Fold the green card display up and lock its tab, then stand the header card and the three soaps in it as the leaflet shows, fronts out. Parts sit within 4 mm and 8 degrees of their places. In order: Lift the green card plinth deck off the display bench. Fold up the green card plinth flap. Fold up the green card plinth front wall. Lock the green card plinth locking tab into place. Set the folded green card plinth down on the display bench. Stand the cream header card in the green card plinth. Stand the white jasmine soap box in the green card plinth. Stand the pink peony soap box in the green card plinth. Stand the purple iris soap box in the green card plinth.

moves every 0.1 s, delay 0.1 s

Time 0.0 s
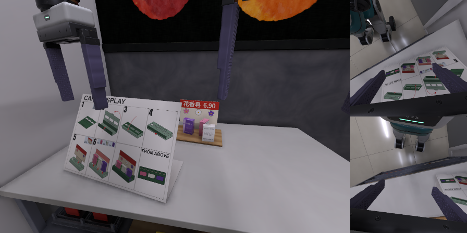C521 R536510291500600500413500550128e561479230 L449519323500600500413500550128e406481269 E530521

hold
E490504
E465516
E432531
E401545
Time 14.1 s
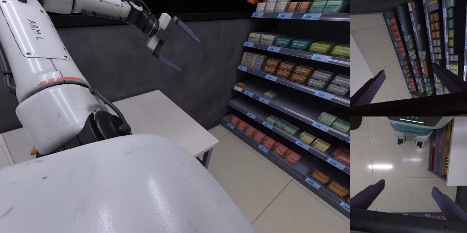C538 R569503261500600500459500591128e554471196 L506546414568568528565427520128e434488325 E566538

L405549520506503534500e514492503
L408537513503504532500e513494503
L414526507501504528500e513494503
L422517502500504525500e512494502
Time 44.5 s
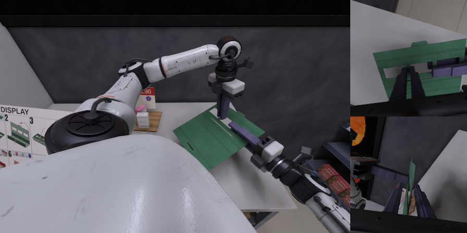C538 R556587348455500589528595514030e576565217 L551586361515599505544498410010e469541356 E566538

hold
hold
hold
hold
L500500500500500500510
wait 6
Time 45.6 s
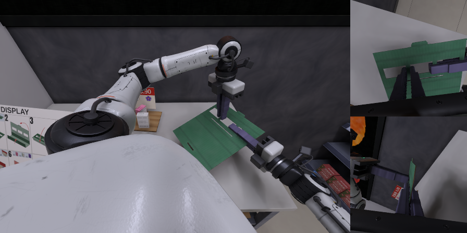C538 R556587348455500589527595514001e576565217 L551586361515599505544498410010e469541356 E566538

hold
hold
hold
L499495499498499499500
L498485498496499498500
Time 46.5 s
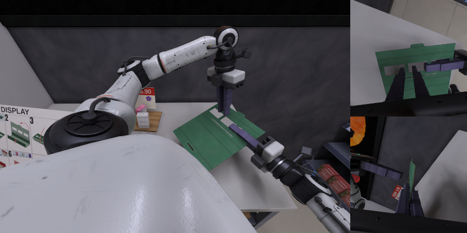C538 R556587347455500589528595514001e578565214 L553578360521597489548480414020e471540356 E566538

R514474469500500499500 L529465472483495495500
R515471464 L529465467485496496500
R514470463501500500500 L528466466487496496500
R514469463 L528466466488496496500
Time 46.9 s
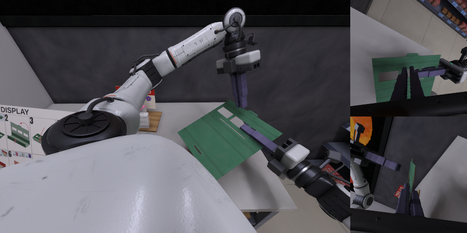C538 R563575333456501590529595513001e591558197 L565563347529590468551457426000e482538356 E566538

R515469463 L527466465489497497500
R516469463500500500500e516474462 L527467464489498497500
R516469462e513472462 L527468463489498497500
R515469462 L526468464490497498500
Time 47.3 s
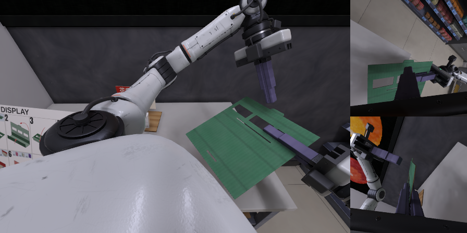C538 R569562317457501590529595513001e598548180 L577548332535582455552443437000e494536353 E566538

R515468462 L526468464490497498500
R516468462501500499500 L526469463490498498500
R516469461 L526469463490498498500
R516469461 L526469463489498498500
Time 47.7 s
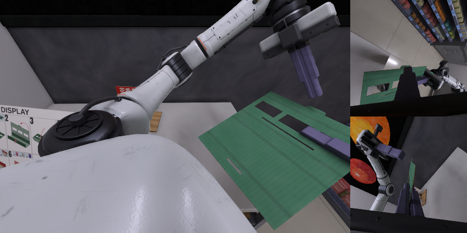C538 R576548300457500590530594514001e600537162 L589534315539573444553433448000e506531349 E566538

R516468462 L526470463489498498500
R516468462500500500500 L526470463489498499500
R516470461e489477465 L527473463489498499500
R517474459 L528477462488498499500
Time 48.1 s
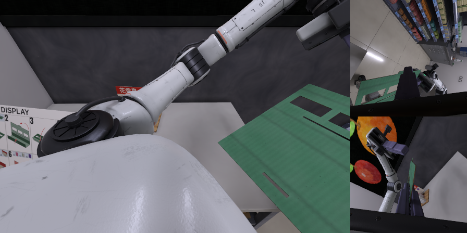C538 R584534283458500591530594513001e596527146 L600521299541563434553424461000e517527342 E566538

R518479458501500499500 L529484460486498499500
R519485457 L530491458484498499500
R517491458500500500500 L529500461481498500500
R515497463 L527508466480498500500
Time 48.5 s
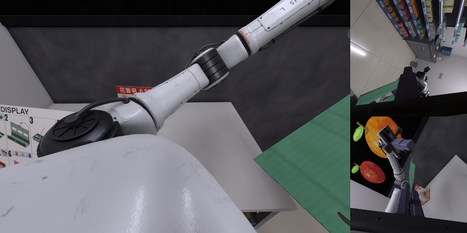C538 R592525264459500591531594514001e590525132 L613514281543547423553418480000e526531335 E566538

R512500474500500500500 L520513476479499501500
R507501486 L511514487478500502500
R502500495 L502515494478501502500
R500500499 L495514496479501502500
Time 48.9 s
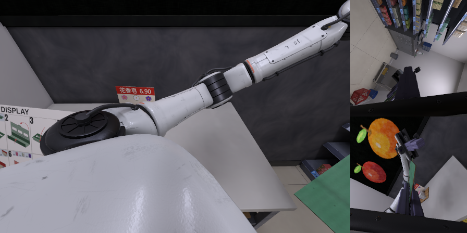C538 R596525254459500591531594514001e587526127 L620520272543521412556417508000e527548333 E566538

L488510495482501503500
L480502492487502502500
L481498492493501501500
hold
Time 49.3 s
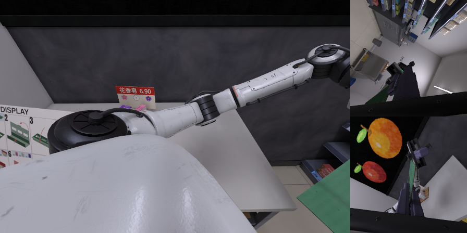C538 R596525254459500591531594514001e587526127 L614523269541501409558423526000e521560335 E566538

hold
L500500500500501500500
hold
hold
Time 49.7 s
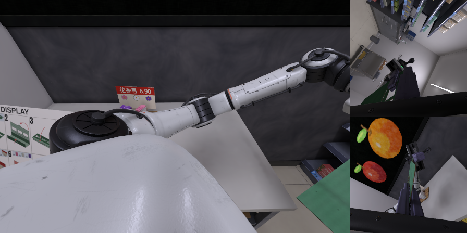C538 R596525254459500591531594514001e587526127 L613523269541500409559424526000e520560335 E566538

E492501
E469503
E437505
E404508
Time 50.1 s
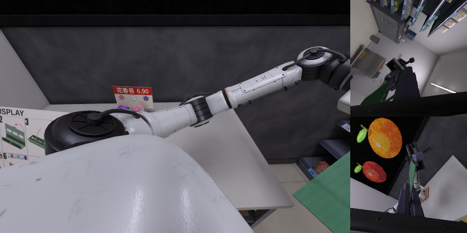C538 R594525260452500588530594516001e594526133 L610522276547500412557423530000e513560336 E562538

E382510
E375511
E385510
E410508
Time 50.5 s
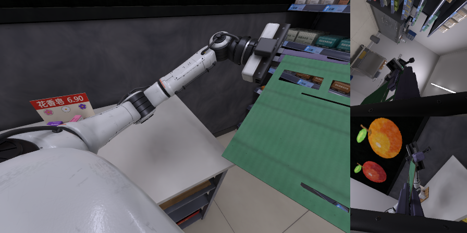C541 R566524300416500555519594528001e627525188 L573521322583500445535423554000e459559328 E534541

E445504
hold
hold
hold
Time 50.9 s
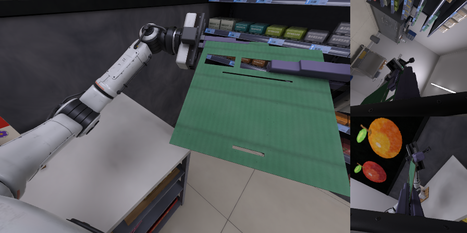C542 R546524314405500532511594532001e632524220 L547521337594500467521423561000e436559315 E519542

hold
hold
hold
R501504504
R502508507e498498507 L500500501502500499500
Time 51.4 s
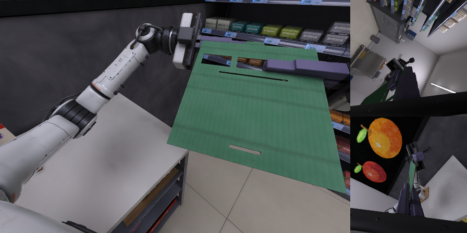C542 R546524315405500532511594532001e632525222 L546521337595500468521423561000e435559314 E519542

R502508506e499500504 L500500501513500495500
R501505502e500502501 L500500500525500492500
R501505500e500502501 L500500499530500490500
R500505500 L501500499531500489500
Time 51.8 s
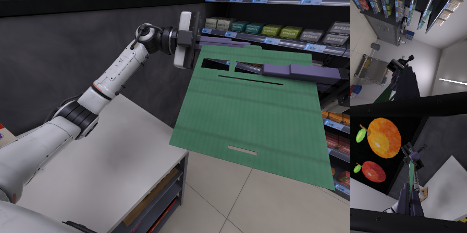C542 R546527316405500531511594532001e632525223 L546521337595500468512407534000e437560314 E519542

R500505502 L500500499530500489500
R501504502 L500500499530500489500
R501503503 L500499499531501490500
R501503503 L501500498531501490500
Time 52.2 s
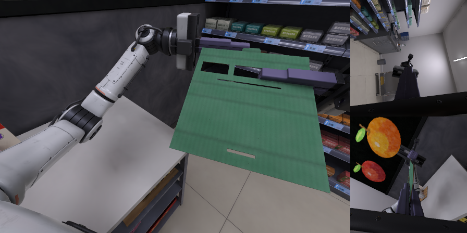C542 R546529316405500531511594533001e632526223 L546521337595500468496401488000e439562313 E519542

R502502504 L501500498530501489500
R502501504 L500501498530500489500
R501500504 L500501498531500490500
R501500504 L500501498531501490500
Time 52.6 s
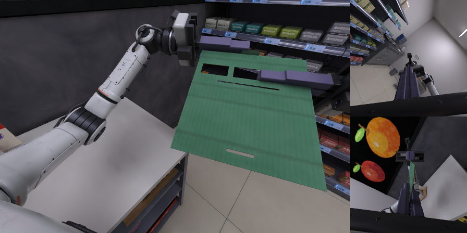C542 R547530317405500531511594532001e632526224 L546521337595500468481419445000e441564313 E519542

R501499504 L500501499531501490500
R502498504 L501501500530500490500
R501497504 L500501500530500490500
R501497503 L500501500531500489500
